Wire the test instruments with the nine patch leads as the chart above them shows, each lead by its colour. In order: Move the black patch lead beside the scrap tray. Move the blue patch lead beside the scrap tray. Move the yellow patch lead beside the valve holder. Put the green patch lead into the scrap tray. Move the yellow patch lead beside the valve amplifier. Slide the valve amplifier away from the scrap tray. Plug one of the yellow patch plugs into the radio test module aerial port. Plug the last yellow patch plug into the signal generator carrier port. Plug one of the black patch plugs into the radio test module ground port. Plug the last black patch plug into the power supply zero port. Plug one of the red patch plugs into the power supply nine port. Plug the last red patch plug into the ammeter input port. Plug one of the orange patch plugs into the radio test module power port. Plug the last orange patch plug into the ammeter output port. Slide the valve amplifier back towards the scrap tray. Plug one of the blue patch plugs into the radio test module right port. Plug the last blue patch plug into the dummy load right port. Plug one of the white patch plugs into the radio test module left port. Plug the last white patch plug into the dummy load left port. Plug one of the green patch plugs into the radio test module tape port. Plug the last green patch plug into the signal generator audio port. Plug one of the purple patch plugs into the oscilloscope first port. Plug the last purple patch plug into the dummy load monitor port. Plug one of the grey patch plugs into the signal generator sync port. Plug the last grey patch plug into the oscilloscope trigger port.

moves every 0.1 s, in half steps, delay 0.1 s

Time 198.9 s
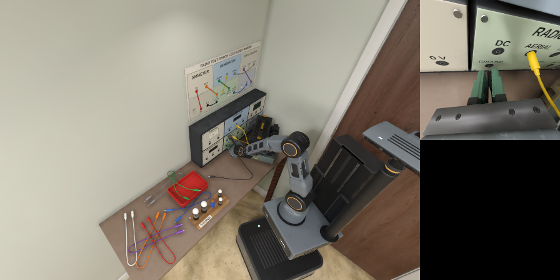C543 R536747500460554575566459564010e598661419

R495498503
hold
R497498502500500500500
hold
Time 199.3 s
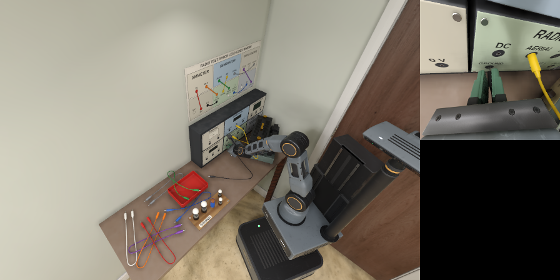C543 R536747500461554575566460564010e598661419

hold
R493498507
R488498510
R486498514
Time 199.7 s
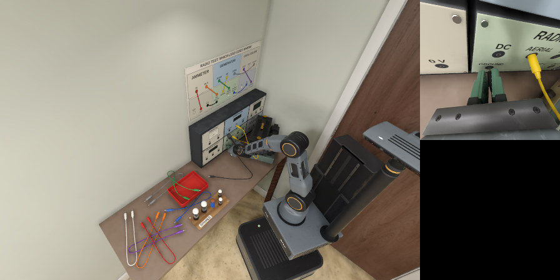C543 R535747501461554574566460564010e598662419

R484498515
R480498520
R478498522
R480498520
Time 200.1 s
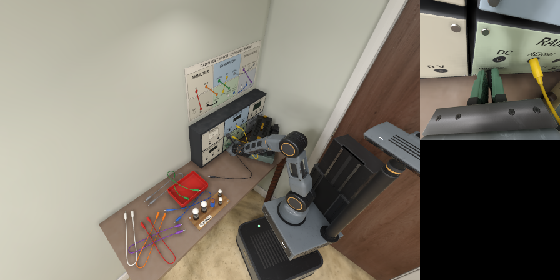C543 R534748502462555574565460564010e597663421

hold
hold
R493498507
R498500501505498504514
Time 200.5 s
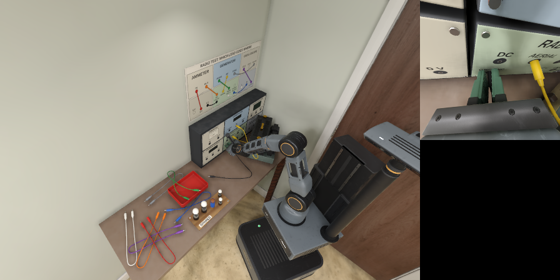C543 R534748502462555574565460564010e597662421

R500500500
R499500498501500502500
hold
hold
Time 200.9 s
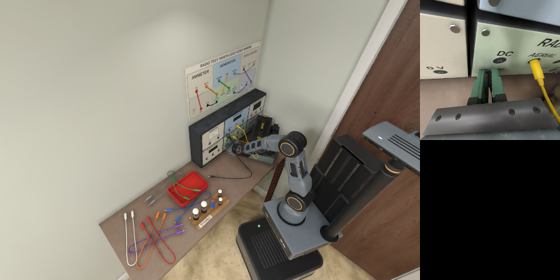C543 R534748502461554575566460564017e597662420

hold
hold
hold
R503496498500500500517
R511488483
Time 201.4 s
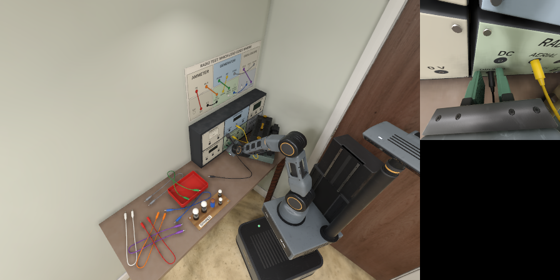C543 R534748502461554575566460564024e597662420

R523478466
R545476444
R565480431
R564484427496498498500
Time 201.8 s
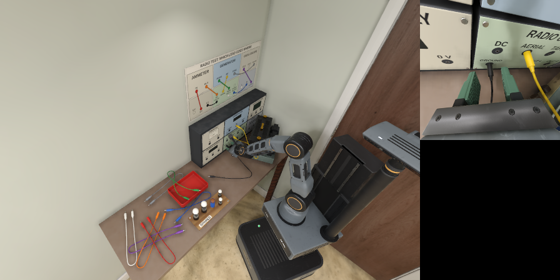C543 R539744495461554575566460564041e602659414

R548486430491494494500
R502490434482486495500
R458494437476478497500
R444496451478476500500
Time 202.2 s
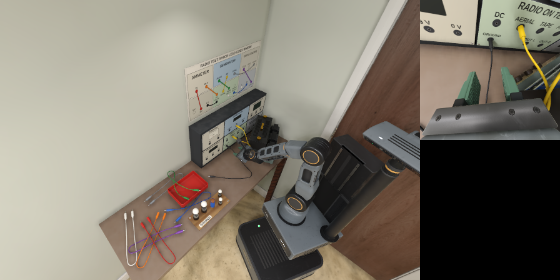C543 R546741479457561567560464571041e615655401

R452498464483480504500
R464498471488486503500
R468500473489488502500
R470502472489488502500
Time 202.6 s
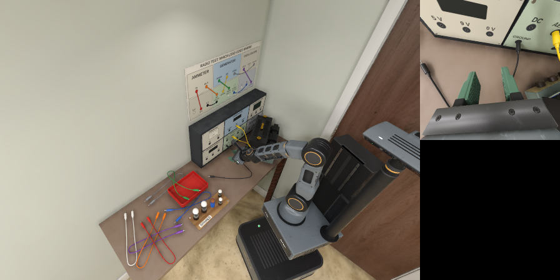C543 R537741471448567554551473582041e614655401

R468502473491488504500
R448500460488480508500
R424498442484472515500
R413502433484468523500e468506516
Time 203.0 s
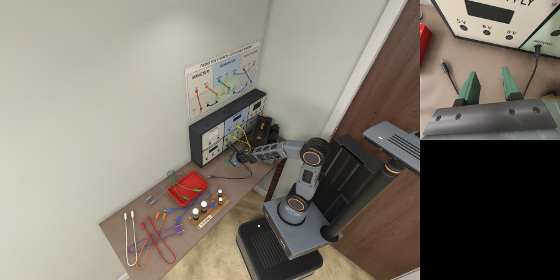C543 R528741464440568541541482589041e612657402

R415508434488468525500
R416522438490468528500
R422552444493470529500
R452556464494480520500
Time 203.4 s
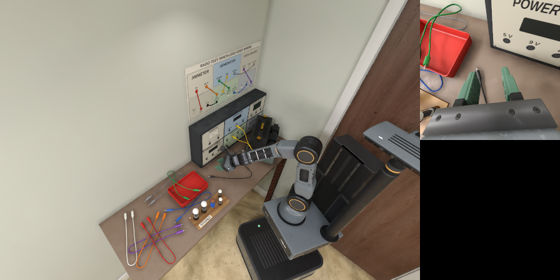C543 R511744451422560521523496597041e601658408

R482550483495490511500
R496536493
R502518499499498503500
hold
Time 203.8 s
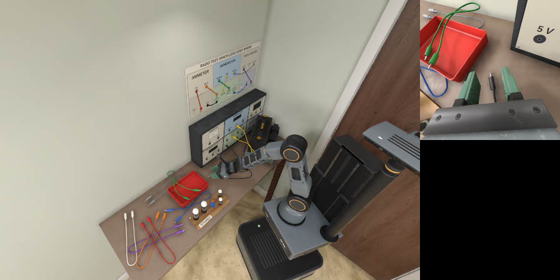C543 R507753448417554514517500599041e595661412

R500500500
hold
hold
R500500500500500500483
R502504499499496498500
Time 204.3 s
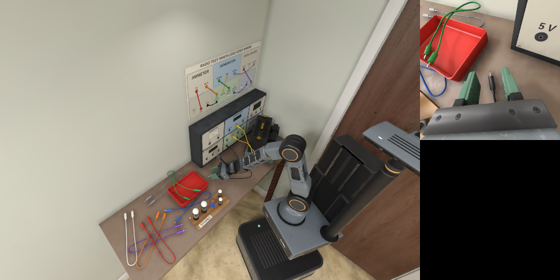C543 R507753448417554513516500599041e594661412

R501510497501492497500
R501512497501492497500
R502512496499492498500
R502512499
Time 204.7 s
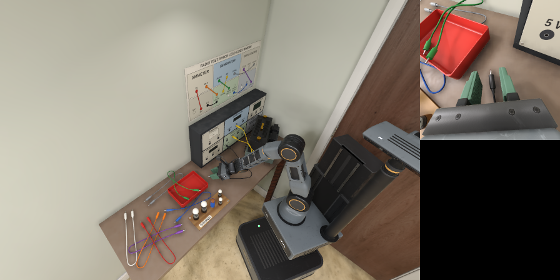C543 R507755447417555509511500599030e594662413

R500512500
R500512500
R502512499
R500512500
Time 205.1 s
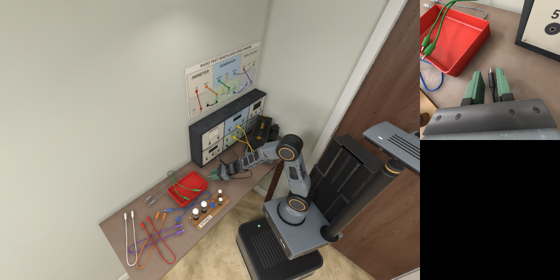C543 R507758447417555508510500600024e592663415

R500512500
R500500500
hold
hold
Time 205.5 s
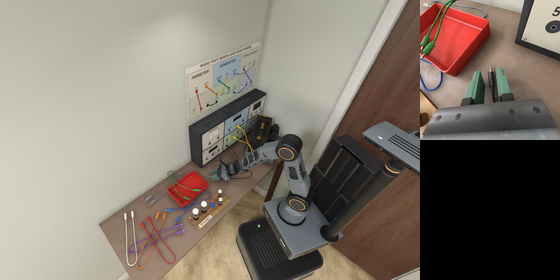C543 R507758447417555508510500600024e592663415

hold
hold
hold
R500500500500500500475
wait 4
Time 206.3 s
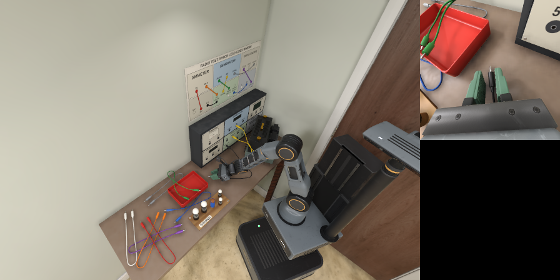C543 R507758447417555508510500600012e592663415

hold
hold
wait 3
R513478501501504502500
R528452506501512502500
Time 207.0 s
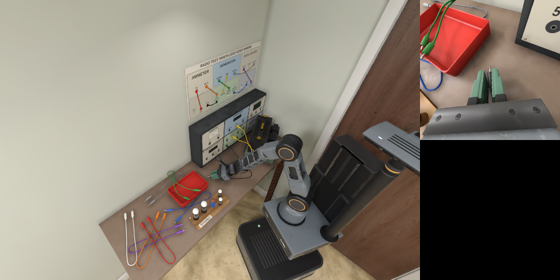C543 R507758447417555508510500600010e592663415

R543422525498524508500
R549412552493538512500
R551436591486550512500
R549472621479558512500
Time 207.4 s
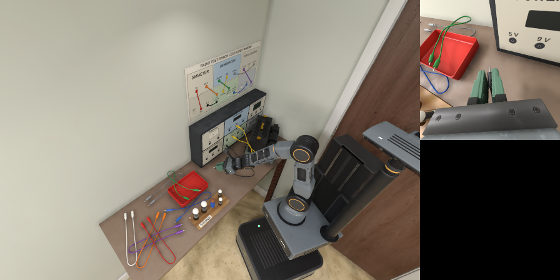C543 R518741457418550527535506594010e607657407

R543502634475560509500
R538512626475556509500
R521518594478544507500
R505522559484530505500
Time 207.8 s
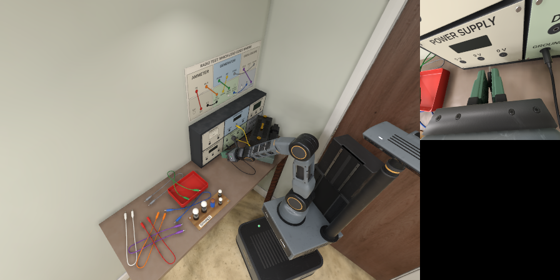C543 R525743482429552548566524571010e604659413

R498516526492514503500
hold
hold
hold
R498498504497500499500
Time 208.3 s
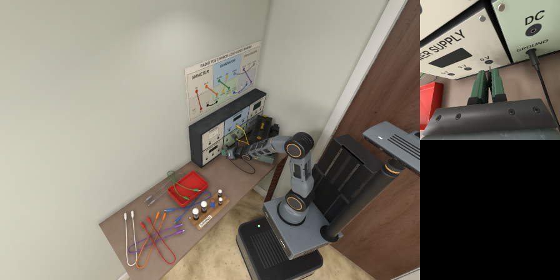C543 R525745485431553550570527566010e602660416

R498496504497498499500
R496498505
R494500506
R493500507
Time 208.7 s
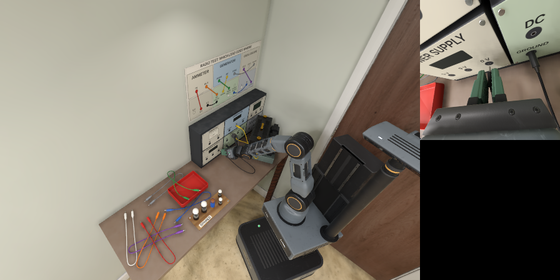C543 R524744486431553549569528567010e601660416

R493500507
R494500506
R494500506
R496498505
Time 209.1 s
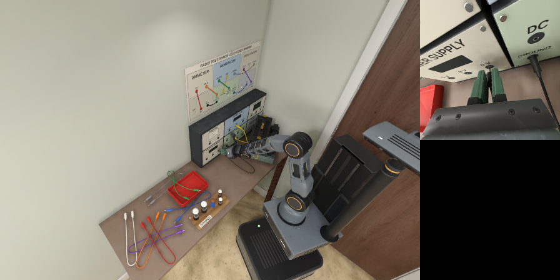C543 R523745487431553549569528567010e601660417

hold
hold
R494498506
R491498511
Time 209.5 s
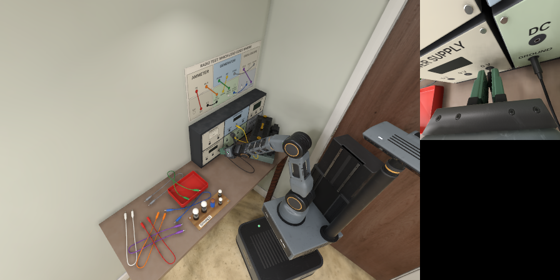C543 R522745488431554549569528567010e600661418

R487498513
R486498514
R483498518
R483498518
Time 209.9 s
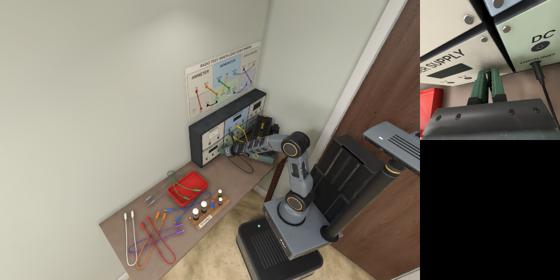C543 R521745489432555548569528567010e599661419

hold
hold
hold
R493498507
R498498501503500505514
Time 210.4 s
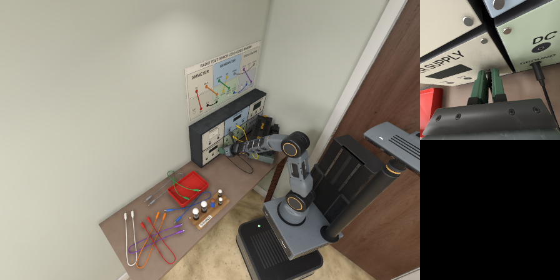C543 R521745489432555548569528567010e599661419

R500500500
hold
hold
hold
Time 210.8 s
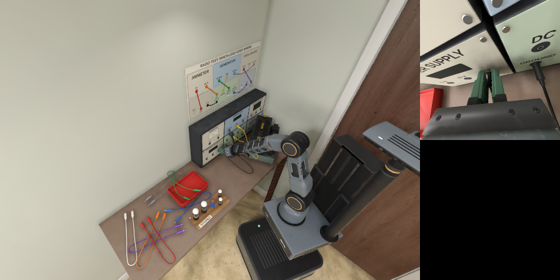C543 R521745489431553549569528567010e599661419

hold
R502500499
hold
R503496498499500498517
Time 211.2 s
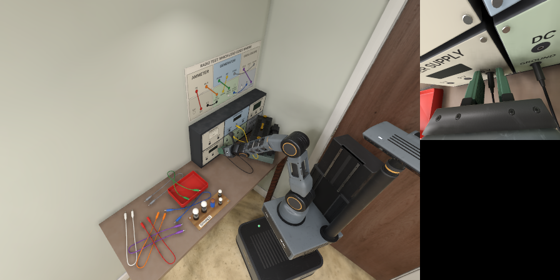C543 R521745489431553549569528567024e599661419

R512486490499500496500
R525472479501502490500
R521460460500506481500
R508456442497508473500
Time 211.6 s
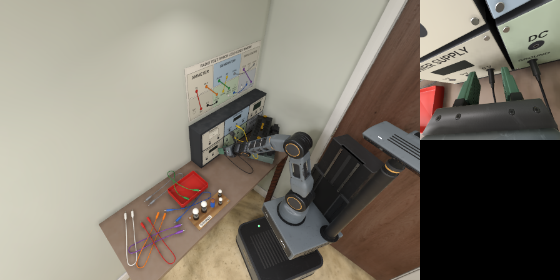C543 R524741486434557549571525566041e604658412

R483466437497508473500
R463480440498506482500
R451490444501506487500
R439496433502508489500
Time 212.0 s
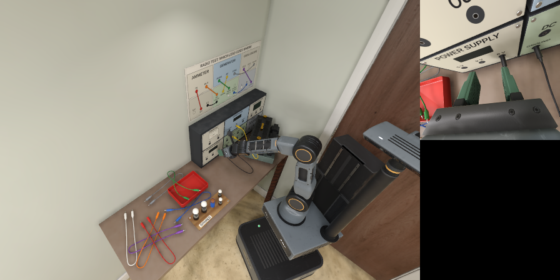C543 R521735475446567551577515563041e606657407

R426502420504512488500
R412506417508516490500
R406506423513520494500
R409506435517524501500
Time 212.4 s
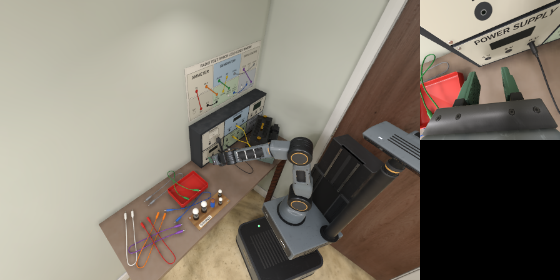C543 R504735458457568559584505555041e593660405

R416504445523528506500
R435502459522526507500
R457502471519518507500
R480500484511510505500
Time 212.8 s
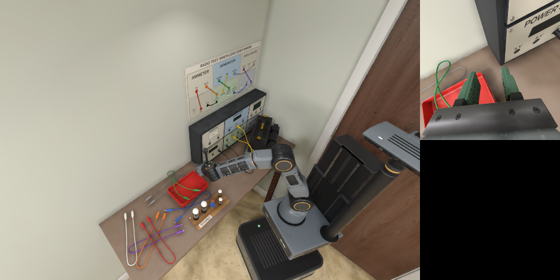C543 R489735448467558574592500540041e580666402

R494500494
hold
hold
hold
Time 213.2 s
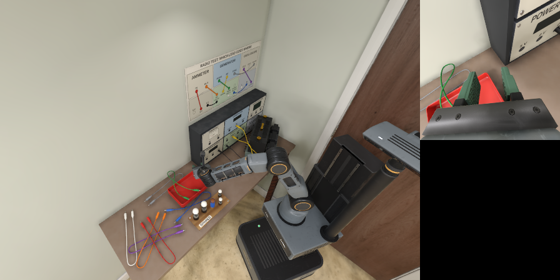C543 R486735446469554579593500536041e576669400

B505500504
B515500511
B529501521
B541501531
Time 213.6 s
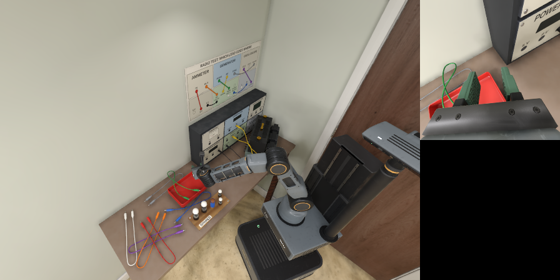C543 R482735442468554578592501538041e571668397

R498500497 B551502537
R498500497 B558502542
B563503546
B566503547
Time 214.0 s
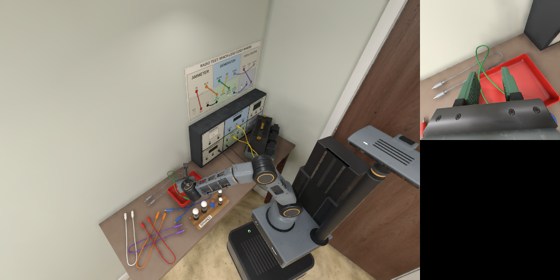C543 R457735416459554574588500548041e550669380

B564503545
B561502542
B555502539
B547502533
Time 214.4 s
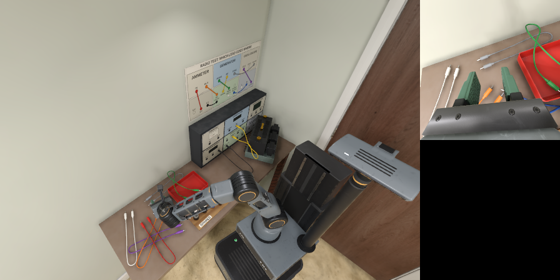C543 R432735383450554568581500559041e529669360

B535501526
B523501515
R502500503
R503498505
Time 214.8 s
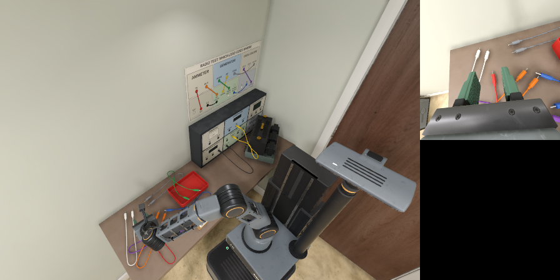C543 R421735365446554564576500564041e522669351

hold
hold
hold
R490514514501498502500
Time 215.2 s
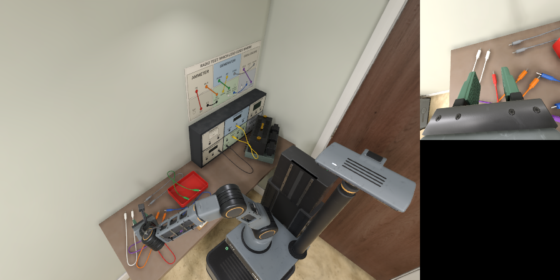C543 R422735366446554564577500564041e522668351

R480530525501498504500
R478558529499498503500
R484574520499498498500
R492572510
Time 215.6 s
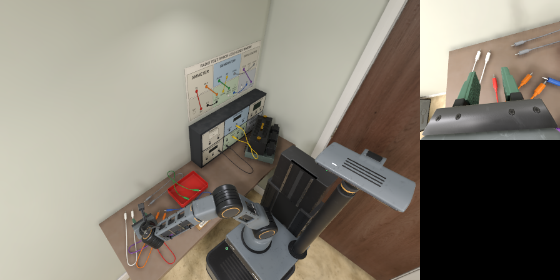C543 R419742370444553564576502565041e518671352

R498552504501500497500
R500528500
R500510500499500498500
hold
